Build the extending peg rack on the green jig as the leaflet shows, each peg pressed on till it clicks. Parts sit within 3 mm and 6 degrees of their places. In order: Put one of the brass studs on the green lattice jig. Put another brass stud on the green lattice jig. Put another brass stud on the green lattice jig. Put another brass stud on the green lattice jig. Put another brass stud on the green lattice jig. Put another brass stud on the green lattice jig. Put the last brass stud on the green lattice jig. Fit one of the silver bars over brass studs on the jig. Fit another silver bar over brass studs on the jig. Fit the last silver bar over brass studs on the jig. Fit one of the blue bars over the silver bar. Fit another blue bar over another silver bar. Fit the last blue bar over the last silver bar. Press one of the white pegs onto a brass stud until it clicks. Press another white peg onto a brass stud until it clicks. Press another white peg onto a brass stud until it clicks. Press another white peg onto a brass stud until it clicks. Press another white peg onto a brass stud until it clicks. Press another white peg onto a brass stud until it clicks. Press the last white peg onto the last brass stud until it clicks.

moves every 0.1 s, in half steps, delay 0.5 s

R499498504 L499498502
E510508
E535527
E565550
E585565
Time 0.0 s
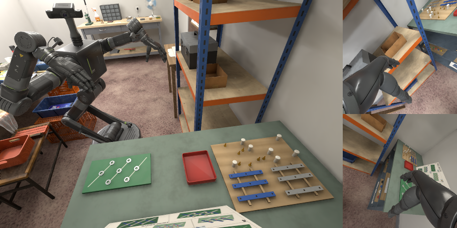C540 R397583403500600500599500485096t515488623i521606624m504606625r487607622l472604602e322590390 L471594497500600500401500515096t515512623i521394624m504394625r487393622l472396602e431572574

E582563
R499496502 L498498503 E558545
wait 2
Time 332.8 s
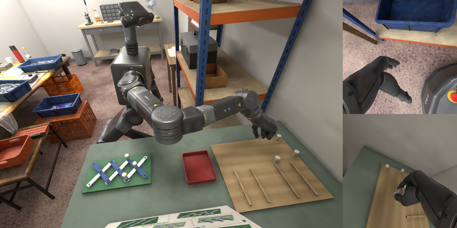C540 R591635364503600499597497477002t515534624i516559625m507544569r490541561l478540555e493584337 L463782562474584452445446436096t515512623i521394624m504394625r487393622l472396602e441654569

B448528423
B447529420
B446530418
B447529420
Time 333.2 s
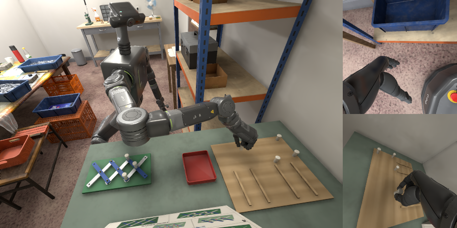C540 R564635352503600499594497465002t515534624i516559625m507544569r490541561l478540555e464584337 L463782565469584456437447444096t515512623i521394624m504394625r487393622l472396602e442654574

B449527425
B453525431
B458522438
B466518449
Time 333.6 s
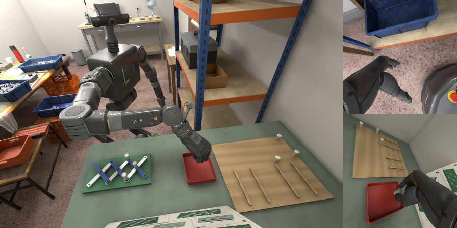C540 R516635339503600498584497446002t515534624i516559625m507544569r490541561l478540555e416584347 L464782569460584463426447459096t515512623i521394624m504394625r487393622l472396602e446654582

B472514458
B480510471
B488505483
hold
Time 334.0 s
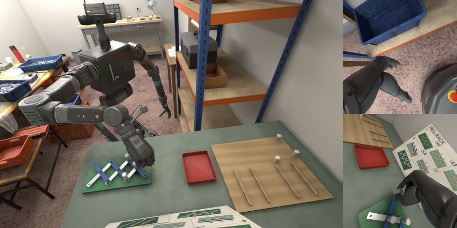C540 R472634337503600498571497430002t515534624i516559625m507544569r490541561l478540555e370584367 L465782572453584472419447474096t515512623i521394624m504394625r487393622l472396602e451654590

hold
hold
hold
hold
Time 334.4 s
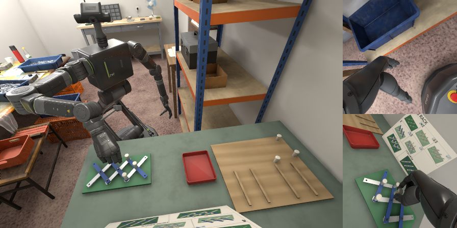C540 R439634342502600497560496420002t515534624i516559625m507544569r490541561l478540555e347584382 L467782575450584479417447487096t515512623i521394624m504394625r487393622l472396602e455654594

hold
hold
hold
R499516496t502505499i501494498
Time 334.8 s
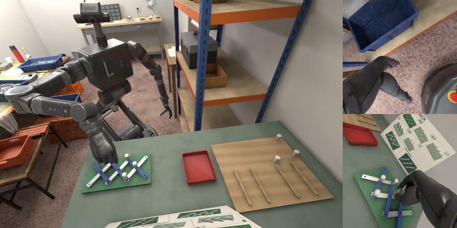C540 R436635341502600497559497420002t515534624i516559625m507544569r490541561l478540555e345584383 L467782575449584480416446488096t515512623i521394624m504394625r487393622l472396602e455654594

R497530493t502510497i502490496m500500498r500501498l501500498
R495540495t502511497i502489497m500500497r500501497
R497534497l500501498
R498526500i501490497m500500497r500501497l500501498
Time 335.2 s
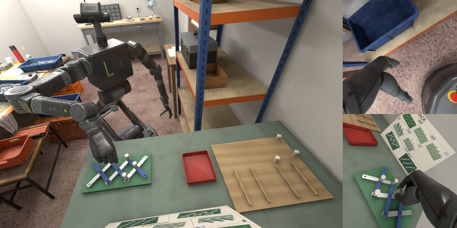C540 R436634342502600497559497420002t515534624i516559625m507544569r490541561l478540555e344584383 L467782575449584480416447488096t515512623i521394624m504394625r487393622l472396602e455654594

R500520500
Rm500501498l500501498
R502504500
hold
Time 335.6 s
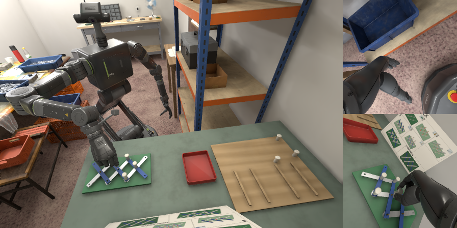C540 R436640341502600497559497420001t516535624i516558625m507544566r490542559l479540554e344585383 L467782575449584480416446488096t515512623i521394624m504394625r487393622l472396602e455654594

hold
hold
hold
hold
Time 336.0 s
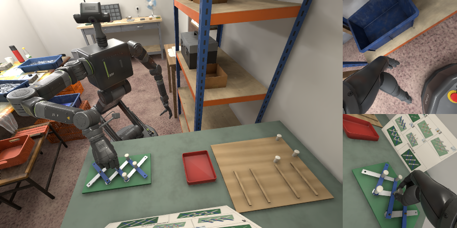C540 R436643341502600497559497420002t516535624i516558625m507545564r490542557l478542551e344587383 L467782575449584480416446488096t515512623i521394624m504394625r487393622l472396602e455654594

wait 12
R500502500t500511496m500500499r499501499
R500504498
R500506498
R500504498
R500504500
R500504500
hold
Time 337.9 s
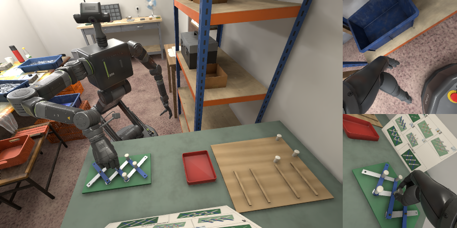C540 R436644341502600497559497420002t515535624i516558625m507545563r490543556l478542551e344587383 L467782575449584480416446488096t515512623i521394624m504394625r487393622l472396602e455654594

hold
hold
hold
hold
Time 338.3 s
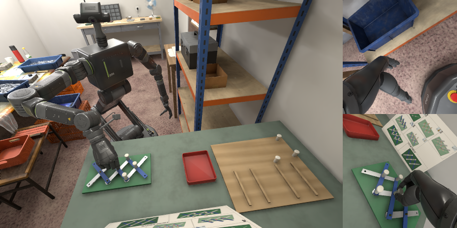C540 R436645340502600497559497420002t515535624i516558625m507545563r489543556l478542551e345587383 L467782575449584480416446488096t515512623i521394624m504394625r487393622l472396602e455654594

hold
hold
Rt502510497i502489496
hold
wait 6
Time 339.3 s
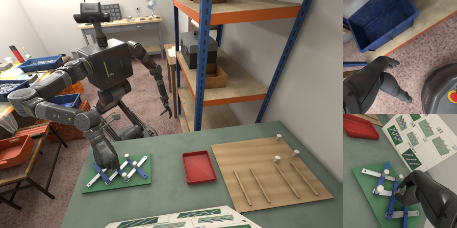C540 R436645340502600497559497420002t515535624i516558625m507545563r489543556l478542551e345588383 L467782575449584480416446488096t515512623i521394624m504394625r487393622l472396602e455654594

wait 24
Rt502513496i502487495
Rt503520493i504479491m500500501r500500501l501499501
R500502500t503523491i504477489
Rt503524491i503476489
R500504500t504523491m500500499r500500499l500500499
R500506500
R500508500
R500510498
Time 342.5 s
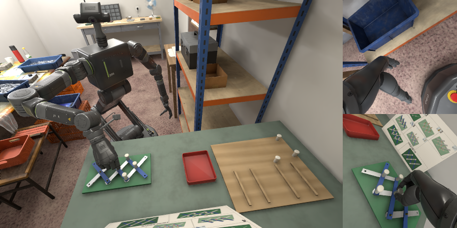C540 R436645340502600497559497420001t515536624i518558625m507545563r490543556l478542551e345588383 L467782575449584480416446488096t515512623i521394624m504394625r487393622l472396602e455654594

R500512498
R500514498t506523491
R498516500
R498518498
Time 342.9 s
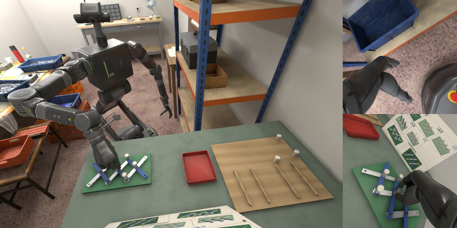C540 R436645341502600497559496420000t515536624i519557625m507545563r490543556l478542551e345588383 L467782575449584480416447488096t515512623i521394624m504394625r487393622l472396602e455654594

R498520498
R498520498
R497522497
R497524497
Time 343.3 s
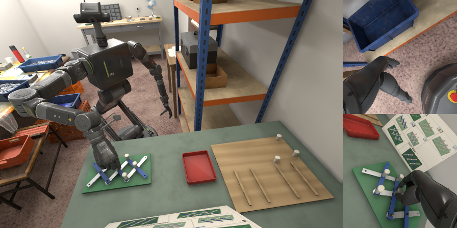C540 R436646341502600497559496420000t515536624i519557625m507545562r490543556l478542551e345588383 L467782575449584480416447488096t515512623i521394624m504394625r487393622l472396602e455654594

hold
R498516498
R498508500t506523491i502477489
R500500500
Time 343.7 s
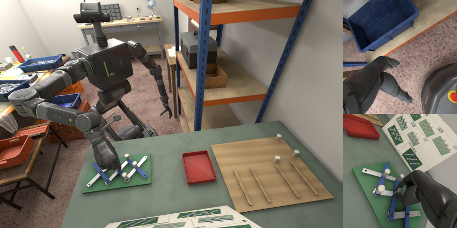C540 R436646341503600497560496420000t515536624i519557625m507545562r490543556l478542551e345588383 L467782575449584480416447488096t515512623i521394624m504394625r487393622l472396602e455654594

hold
hold
hold
hold
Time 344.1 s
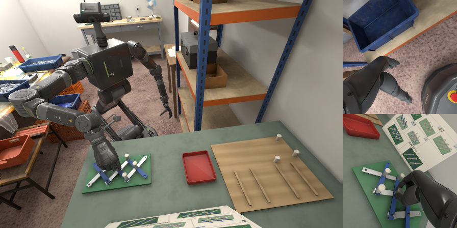C540 R436647341503600497559496420000t515536624i519557625m507545562r490543556l478542551e345589383 L467782575449584480416447488096t515512623i521394624m504394625r487393622l472396602e455654594

hold
Rt501521491i504480491
Rt500510497i501491497
Rt500499500i500501500
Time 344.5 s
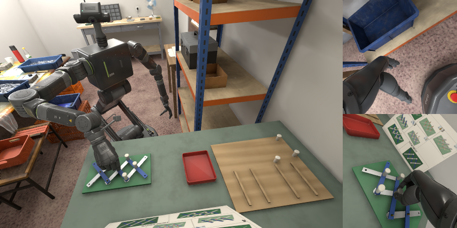C540 R436647341502600497559497420000t519536624i516557625m507545562r490543556l478542551e345588383 L467782575449584480416447488096t515512623i521394624m504394625r487393622l472396602e455654594

hold
Rt500498500i500501500
R500500498t500498500i500501500
Rt500496500i499503500
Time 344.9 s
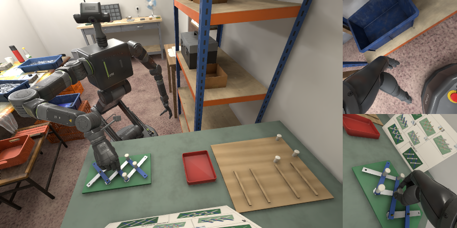C540 R436647341502600497559497420000t519536624i516557625m507545562r490543556l478542551e345588383 L467782575449584480416447488096t515512623i521394624m504394625r487393622l472396602e455654594

Rt498493500i499507500m500499505r500500503l500499504
Rt497494500m500499504r500499504l500499503
Rm499499507r500498507l501498506
Rt498499500m499500504r500499504l501500503
